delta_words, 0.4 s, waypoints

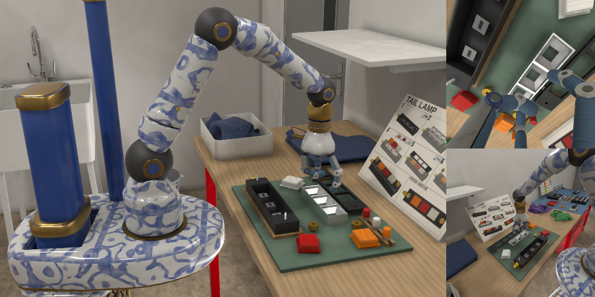R 234 571 1202, -2 100 -1, 96 2 29, 66, tips 0 17 118, 45 27 147, -45 27 147. Base. Camera 676, -1 36 93, 100 3 0

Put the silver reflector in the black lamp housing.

R right 6 down 32 away 10 cw 3 tipright 1t500500499i500500500m500500500 B500500500
